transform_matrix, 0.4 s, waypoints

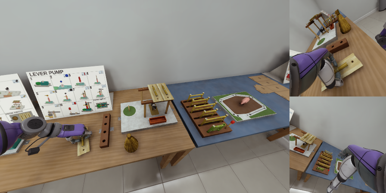R 274 -400 471, 0 0 -100, 100 0 0, 96, tips 15 -12 123, 21 106 124, 4 106 125, -13 107 122. L 366 337 7, 0 0 -100, -44 90 0, 12, tips 17 -28 107, 18 -66 108, 6 -44 74, -10 -40 66. Base. Head 0 45. Camera 155 0 549, 71 0 -70, 0 -100 0
right matrix: 0.000 1.000 0.002 0.274 1.000 0.000 0.003 -0.400 0.003 0.002 -1.000 0.471; gripper: 0.096; thumb: 0.015 -0.012 0.123; index: 0.021 0.106 0.124; middle: 0.004 0.106 0.125; ring: -0.013 0.107 0.122
left matrix: -0.897 -0.443 -0.004 0.366 -0.443 0.897 -0.001 0.337 0.004 0.001 -1.000 0.007; gripper: 0.012; thumb: 0.017 -0.028 0.107; index: 0.018 -0.066 0.108; middle: 0.006 -0.044 0.074; ring: -0.010 -0.040 0.066
base: 0.000 0.000 0.000
head: 0.001 0.780

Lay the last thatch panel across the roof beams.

left matrix: -0.897 -0.443 -0.001 0.367 -0.443 0.897 0.001 0.338 0.001 0.001 -1.000 0.005; gripper: 0.006; thumb: 0.017 -0.032 0.107; index: 0.018 -0.061 0.108; ring: -0.010 -0.040 0.065
